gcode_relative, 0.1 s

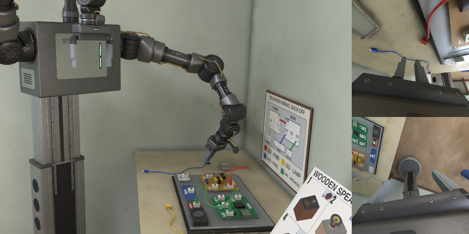R 373 -102 544, 0 0 -100, 0 -100 0, 110. L 298 541 73, -51 -14 -85, 17 -98 5, 23. Base. Camera 1452 -747 640, -71 67 -21, 68 73 2

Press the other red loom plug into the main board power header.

T2 G91 G1 X2.6 Y0.2 Z-1.9 A-3.3 B-1.7 C0.9 S23.0
